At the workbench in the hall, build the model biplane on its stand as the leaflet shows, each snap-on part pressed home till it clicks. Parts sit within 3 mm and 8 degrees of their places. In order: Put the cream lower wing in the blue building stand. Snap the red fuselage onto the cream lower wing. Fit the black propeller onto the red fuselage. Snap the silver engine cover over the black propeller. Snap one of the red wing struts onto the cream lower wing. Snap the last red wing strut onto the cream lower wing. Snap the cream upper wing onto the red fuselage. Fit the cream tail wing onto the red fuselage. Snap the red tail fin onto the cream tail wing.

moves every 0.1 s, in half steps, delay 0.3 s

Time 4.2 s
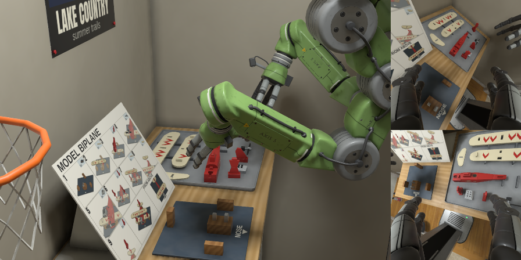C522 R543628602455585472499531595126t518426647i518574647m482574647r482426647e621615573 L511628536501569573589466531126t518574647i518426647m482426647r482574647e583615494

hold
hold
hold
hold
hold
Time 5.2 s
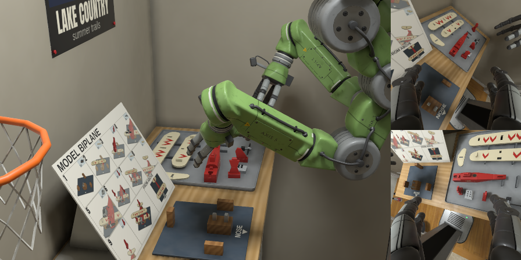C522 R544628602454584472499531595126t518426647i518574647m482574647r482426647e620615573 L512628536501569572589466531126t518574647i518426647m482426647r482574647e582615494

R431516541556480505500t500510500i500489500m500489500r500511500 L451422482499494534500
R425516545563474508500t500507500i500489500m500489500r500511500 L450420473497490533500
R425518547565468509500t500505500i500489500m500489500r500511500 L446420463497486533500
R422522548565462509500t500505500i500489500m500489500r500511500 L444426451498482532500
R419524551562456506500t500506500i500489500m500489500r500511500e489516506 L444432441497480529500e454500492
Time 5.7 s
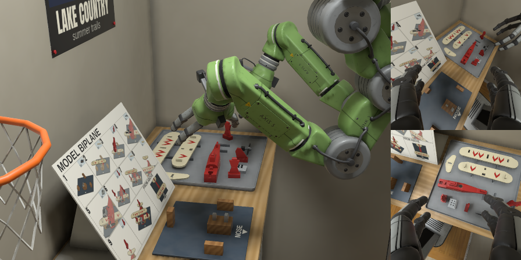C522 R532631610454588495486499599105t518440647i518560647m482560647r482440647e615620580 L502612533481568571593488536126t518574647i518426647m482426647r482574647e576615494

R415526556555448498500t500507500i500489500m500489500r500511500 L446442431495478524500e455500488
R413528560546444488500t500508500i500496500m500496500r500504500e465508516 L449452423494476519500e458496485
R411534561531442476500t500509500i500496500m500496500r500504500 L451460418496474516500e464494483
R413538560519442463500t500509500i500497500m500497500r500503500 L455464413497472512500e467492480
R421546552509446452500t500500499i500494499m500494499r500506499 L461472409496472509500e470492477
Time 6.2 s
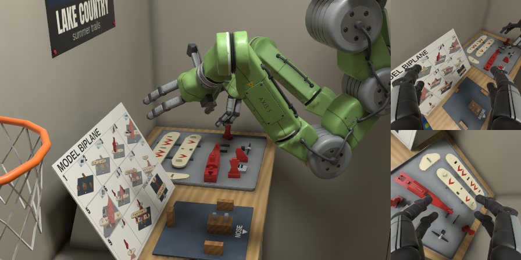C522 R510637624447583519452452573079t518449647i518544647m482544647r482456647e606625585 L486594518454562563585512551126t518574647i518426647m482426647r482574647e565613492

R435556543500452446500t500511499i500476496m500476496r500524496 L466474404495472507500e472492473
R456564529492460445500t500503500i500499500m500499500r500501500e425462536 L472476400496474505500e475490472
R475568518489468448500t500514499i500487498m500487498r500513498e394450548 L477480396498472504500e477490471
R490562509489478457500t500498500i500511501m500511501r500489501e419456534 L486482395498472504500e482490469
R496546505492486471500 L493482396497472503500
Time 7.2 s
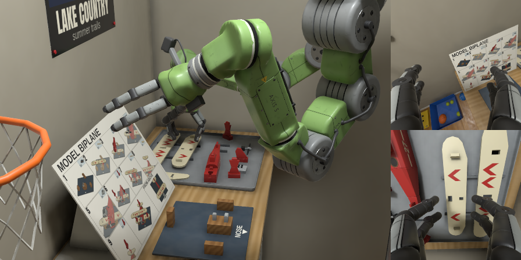C522 R488663638500600500403500523062t518460646i518539646m482539646r482462646e559606606 L471582467425559531552523582126t518574647i518426647m482426647r482574647e553608478

R502500501 L519488406498476499500e500488468
L513492441500484500500e500494478
L509496478500492500500e501498492
L505498498e500502500
Le500502500
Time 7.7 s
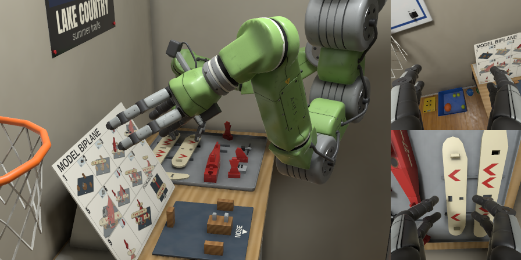C522 R489663638500600500403500523063t518460646i518539646m482539646r482461646e559605606 L475578441420558514534524591126t518574647i518426647m482426647r482574647e552605469

hold
hold
R502514501
R502532501
R502546501
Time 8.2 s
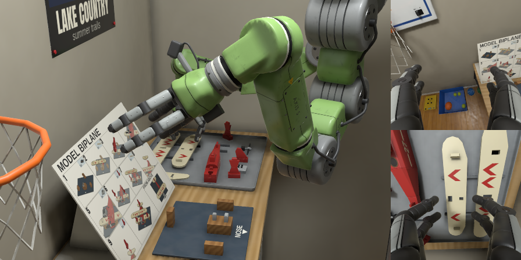C522 R489663638500600500403500523063t518460646i518539646m482539646r482461646e559606606 L476578440420558513532524592126t518574647i518426647m482426647r482574647e552605468

R501546503502500501500
R501538503
R502526501
R503514499
hold
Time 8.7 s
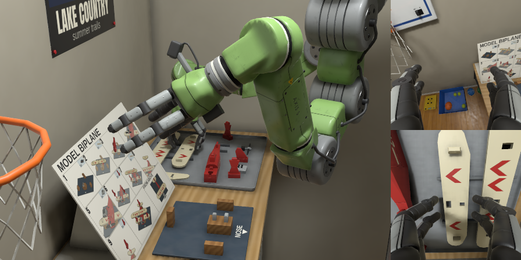C522 R488672638500600500403500523063t518460646i518539646m482539646r482461646e559606607 L476578440420558513532524592126t518574647i518426647m482426647r482574647e552605468

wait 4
R504498502
hold
hold
R504498500
hold
hold
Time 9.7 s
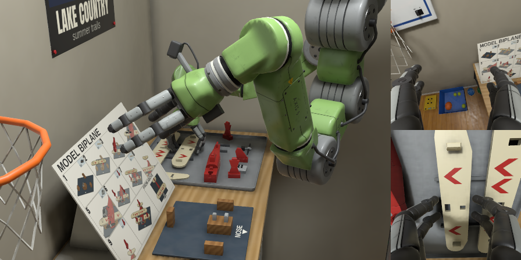C522 R488675638500600501403500523063t518460646i518539646m482539646r482461646e559606606 L476578440420558513532524592126t518574647i518426647m482426647r482574647e552605468

Rt500506500i500494500m500494500r500505500
Rt500510500i500490500m500490500
Rt500505500i500495500m500495500
Rt500505500i500495500m500495500r500505500
Rt500499500i500501500m500501500r500505500
Rt500501500i500499500m500499500r500500501
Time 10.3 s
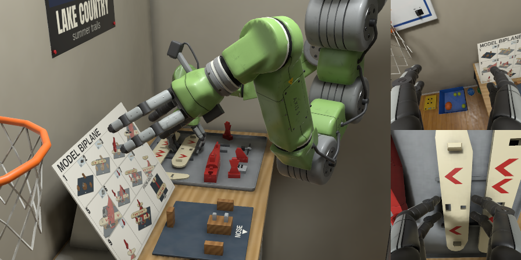C522 R489675638500600501403500523055t518465646i518535646m482535646r482463646e559606606 L476578440420558513532524592126t518574647i518426647m482426647r482574647e552605468

Rt500513497i500480495m500480495r500518496
Rt500527491i500462486m500462486r500537486
Rt500536485i500451476m500451476r500549476
Ri500453477m500453477
R502498501t500534486i500453478m500453478r500547478
Rt500533487i500454479m500454479r500545479
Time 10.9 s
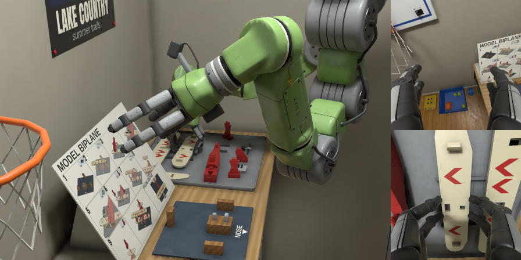C522 R489675638500600501403500523048t518468646i518532646m482531646r482468646e559606606 L476578440420558513532524592126t518574647i518426647m482426647r482574647e552605468

Rt500532488i500455480m500455480r500544480
hold
Rt500531488i500456480m500456480r500543481
R503486499t500531489i500456481m500457481
R503464499t500530489i500457481r500542482
R505438489500500504500
R508416469503498510500e522524479
R517416438506498513500e538536464
R521432407505498515500e548540450
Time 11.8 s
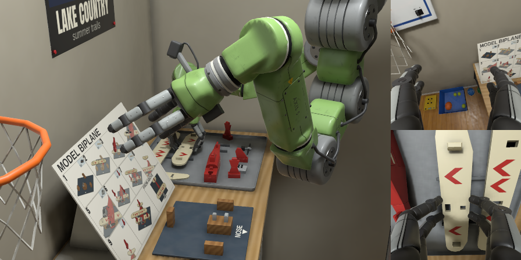C522 R489673638500600501403500523047t518469646i518532646m482532646r482468646e560606606 L476578440420558513532524592126t518574647i518426647m482426647r482574647e552605468

R525454385502498516500e553536444
R527472375500498515500e557534445
R526482372498498514500e555528449
R526488372495498511500e550524456
R526492372494496509500e544518462
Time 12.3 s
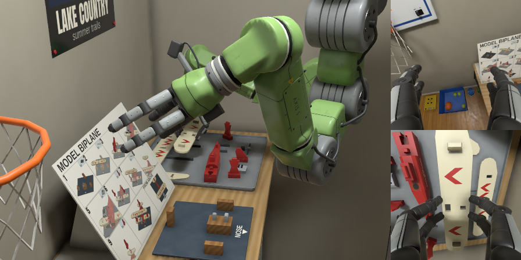C522 R492655621487599504403487521047t518469646i518532646m482531646r482468646e570615596 L476578440420558513532524592126t518574647i518426647m482426647r482574647e552605468

R526496372493496506500e536512465
R527498371493496501500e525506469
R527498371490496498500e514504471
R525498370491496494500
R524500372493498491500
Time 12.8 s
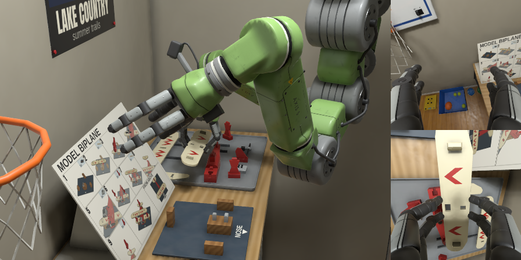C522 R498651588477597502404477519047t518469646i518532646m482531646r482468646e583621584 L476578440420558513532524592126t518574647i518426647m482426647r482574647e552605468

R524502372494498487500
R524504372495496485500
R524504372498496484500
R524506372500498483500
R524514376502498484500
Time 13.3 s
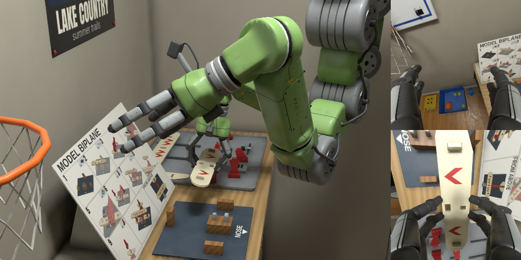C522 R505652555483598497403484518047t518469646i518532646m482531646r482468646e584620576 L476578440420558513532524592126t518574647i518426647m482426647r482574647e552605468

R523526384504498484500
R518538412505498489500
R510546454502500494500
R505540487 L503498503
R504522502
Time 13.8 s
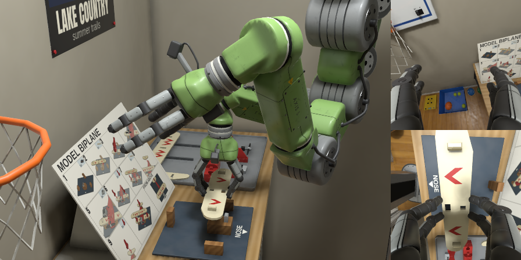C522 R511655523497600499401497515047t518469646i518532646m482531646r482468646e576614563 L476578440420558513532524592126t518574647i518426647m482426647r482574647e552605468

R503504503
hold
hold
R501502503500502500500
R500504504499504497500
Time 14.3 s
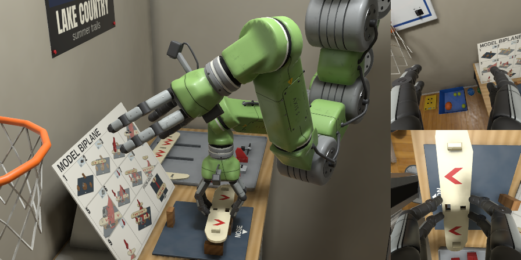C522 R512663517500600501401500515047t518469646i518532646m482531646r482468646e575614560 L475578440420558513532524592126t518574647i518426647m482426647r482574647e552605468

R502504505499504497500
R503502503
R504506502
R502508501
R502510501
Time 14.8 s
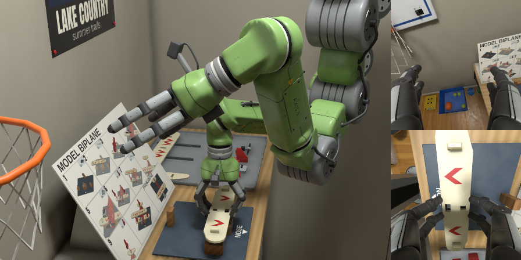C522 R512664518501600500402501517047t518469646i518532646m482531646r482468646e575614560 L475578440420558513532524592126t518574647i518426647m482426647r482574647e552605468

R502510501
hold
hold
hold
hold
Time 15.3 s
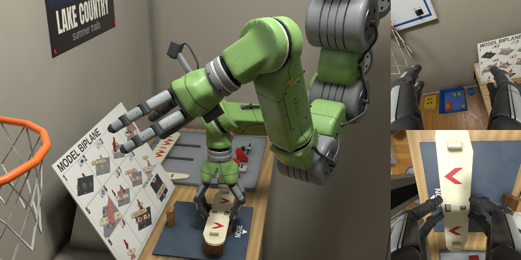C522 R512666518501600500402501518047t518469646i518532646m482532646r482468646e575614560 L475578440420558513532524592126t518574647i518426647m482426647r482574647e552605468

hold
R504506502t500516496i500476494m500476494r500523494
R504514502t499500500i500499500m500499500r500501500
R504514502t500499500i500501500m500501500r500499500
R504508502t500498500i500501500m500501500r500499500
Rt500498500i500501500m500501500r500498500
Rt500498500i500501500m500501500r500498500
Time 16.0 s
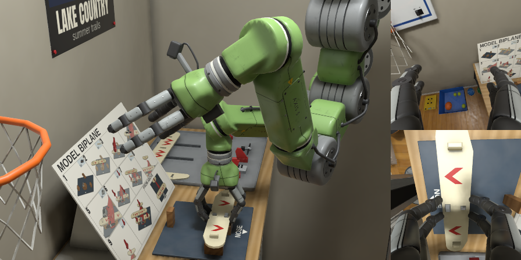C522 R512668518501600500402501518048t518468646i518533646m482532646r482468646e575614560 L475578440420558513532524592126t518574647i518426647m482426647r482574647e552605468

Rt500495500i500505500m500505500r500494500
Ri500505500m500506500r500495500
R502500501i500506500m500506500
Ri500502500m500502500
R502494501t500503500i500497500m500497500r500503500
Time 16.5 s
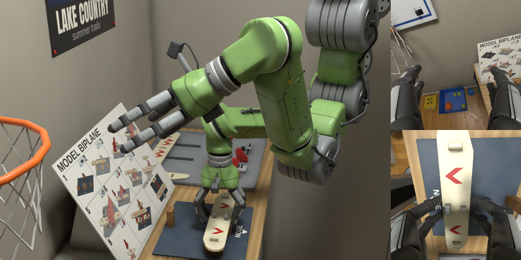C522 R512669518501600500402501518055t518464646i518536646m482536646r482464646e575615560 L475578440420558513532524592126t518574647i518426647m482426647r482574647e552605468

R502472501499500502500t500505500i500495500m500495500r500505500
R504448506497500507500i500495500
R504430532488500525500i500495500m500495500r500504500
R506428565479500546500t500508499i500488498m500488498r500512498
R510444599477500557500t500501500i500498500m500498500r500502500
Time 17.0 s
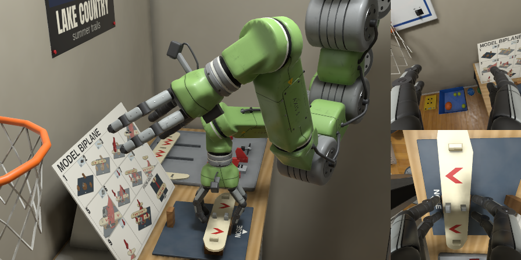C522 R512667518501600500402501518058t518464646i518538646m482538646r482463646e575614560 L475578440420558513532524592126t518574647i518426647m482426647r482574647e552605468

R511466623479500563500t500507499i500490498m500490498r500511498
R507482632489500558500t500497501i500504501m500504501r500496501
R502490633499502549500i500503501m500503501r500496501
R499494629511504532500
R499498629519504512500
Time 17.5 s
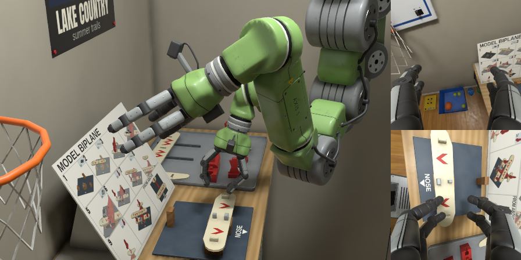C522 R512653532469594486406472520044t518470646i518530646m482530646r482471646e598624577 L476578440420558513532524592126t518574647i518426647m482426647r482574647e552605468

R498500628529506488500
R495502630537508467500
R493506624539510451500
R492510620540510439500
R492518611535510434500
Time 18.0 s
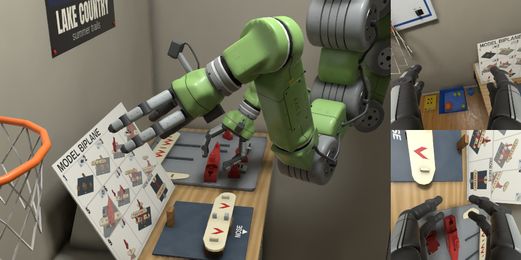C522 R511651568447584492416449517049t518467646i518533646m482533647r482467647e616625584 L476578440420558513532524592126t518574647i518426647m482426647r482574647e552605468

R492526598529508438500
R497536570520506456500
R503540540510502476500
R506528517
R504510506503500499500
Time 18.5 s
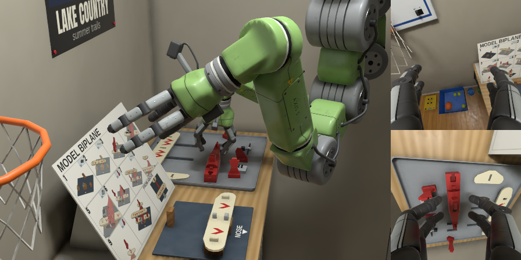C522 R510655596488597521402485513049t518467646i518533647m482533647r482467647e588620583 L475578440420558513532524592126t518574647i518426647m482426647r482574647e552605468

Re492514499
hold
hold
R502518505
R504534510
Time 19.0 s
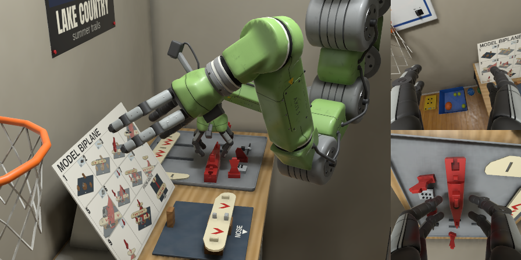C522 R510661603503596527401499514049t518467646i518533647m482533647r482467647e583620584 L476578440420558513532524592126t518574647i518426647m482426647r482574647e552605468

R506546513
R504546512500500500500
R503538510
R503528508
R503516503
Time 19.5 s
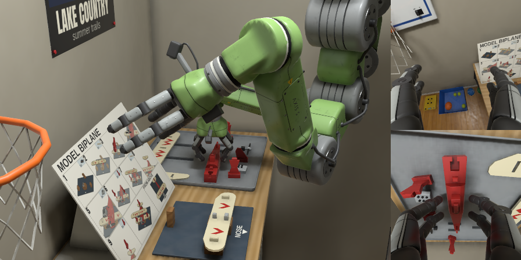C522 R510667605504596528401500514049t518467646i518533647m482533647r482467647e584621584 L475578440420558513532524592126t518574647i518426647m482426647r482574647e552605468

hold
hold
hold
Rt500505500i500495500m500494500r500506500
Rt500511500i500489500m500489500r500511500
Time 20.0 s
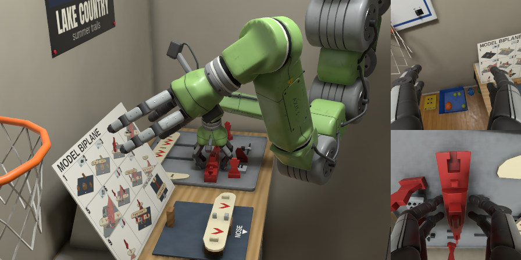C522 R510674606504596528401500515049t518467646i518533647m482533647r482467647e585622585 L475578440420558513532524592126t518574647i518426647m482426647r482574647e552605468

Rt500504499i500493499m500493499r500507499
Rt500515495i500477493m500478493r500522493
Rt500506499i500492498m500492498r500508498
Rt500519494i500476491m500475491r500526491
Rt500530487i500460480m500460479r500541479
Rt500534483i500455474m500454473r500546473
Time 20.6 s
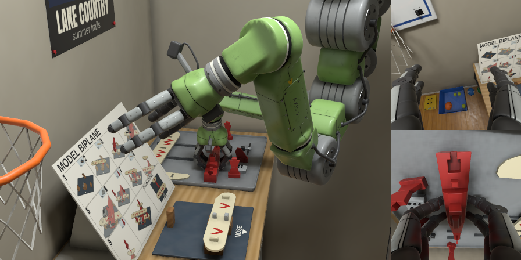C522 R510674606504596528401500514034t518474646i518525646m482525646r482475646e585622585 L475578440420558513532524592126t518574647i518426647m482426647r482574647e552605468

Rr500545474
Ri500455474m500454474
Rt500532484
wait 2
R504474500499496502500
R504450495498490506500
R503426476494478515500
R504416452491464522500
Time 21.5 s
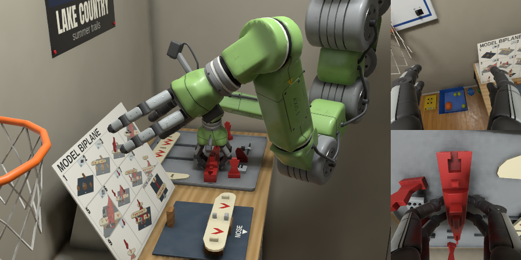C522 R510674606504596528401500514031t518477645i518524646m482524646r482477646e585622585 L475578440420558513532524592126t518574647i518426647m482426647r482574647e552605468

R505426418489450526500
R502446393491440527500
R501468375493434523500
R500480373497430518500
R499490370502428512500
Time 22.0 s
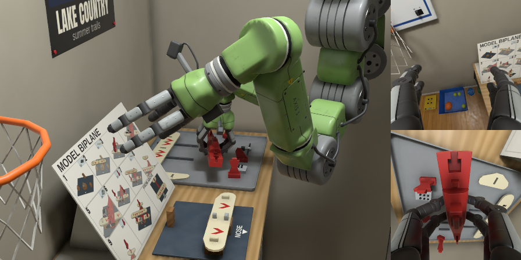C522 R510657596484596521402486490031t518477645i518524646m482524646r482477646e593623583 L475578440420558513532524592126t518574647i518426647m482426647r482574647e552605468

R499496370506428507500
R498498367509428499500
R498500367515430495500
R496500367519436490500
R498502367522442489500e437486442
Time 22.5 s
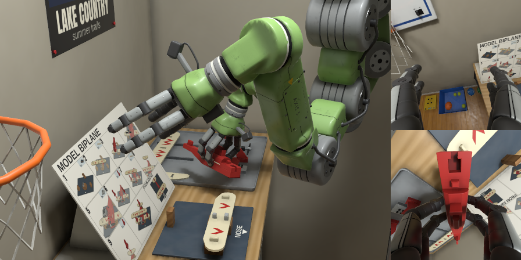C522 R510652567464593505423474441031t518477645i518524646m482524646r482477646e601624581 L476578440420558513532524592126t518574647i518426647m482426647r482574647e552605468

R496506371522450487500e438482434
R499514385520460489500
R500524420514474493500
R503536460508486497500
R503528488
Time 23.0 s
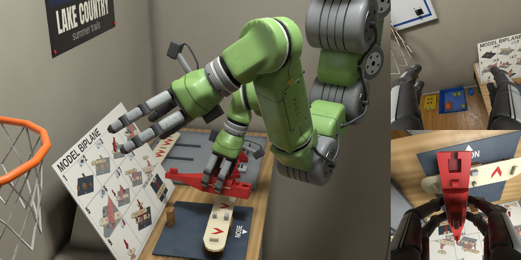C522 R509653530470595502470493405031t518477645i518524646m482524646r482477646e588621568 L475579440420558513532524592126t518574647i518426647m482426647r482574647e552605468

hold
hold
hold
R502502501
R502506501500502500500
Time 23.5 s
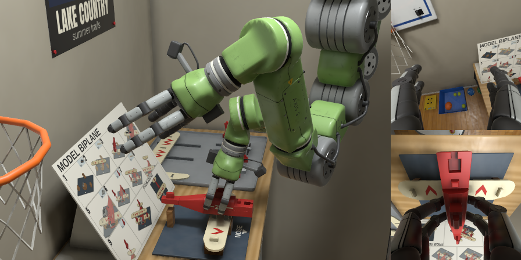C522 R509659518473596506482501402031t518477645i518524646m482524646r482477646e584619562 L475578440420558513532524592126t518574647i518426647m482426647r482574647e552605468

R502508501
R502510501
R503508503
R503506503
R502502501
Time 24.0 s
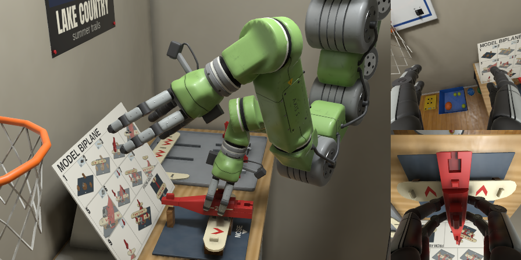C522 R509660518473596506481501402031t518477645i518524646m482524646r482477646e584619562 L475578440420558513532524592126t518574647i518426647m482426647r482574647e552605468

hold
hold
R504512502e504488502 Le505496504
R504520502e506490502
R504520502
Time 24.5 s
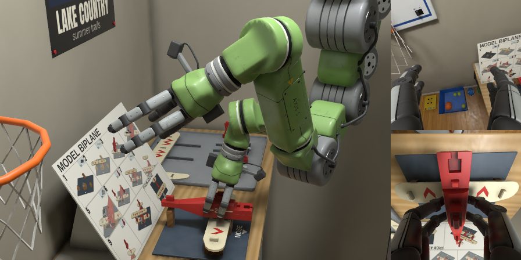C522 R509662518473596506481501402031t518477645i518524646m482524646r482477646e584619562 L476578440420558513532524592126t518574647i518426647m482426647r482574647e552605468

R504518502
R504518502
R504520502
hold
hold
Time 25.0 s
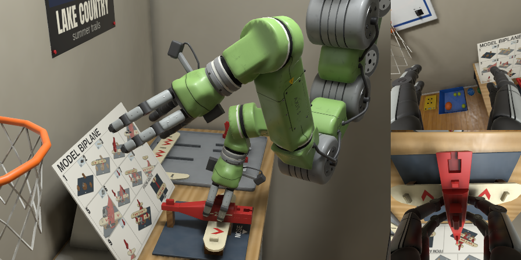C522 R508664518473596506481500402031t518477645i518524645m482524646r482477645e584618563 L476578440420558513532524592126t518574647i518426647m482426647r482574647e552604468

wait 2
R504508502t500517494i500475491m500475491r500525491
R504498502t500499500i500499500m500499500r500501500
R504498502i500501500m500501500r500499500
Rt500499500i500501500m500501500r500499500
Rt500499500i500501500m500501500r500499500
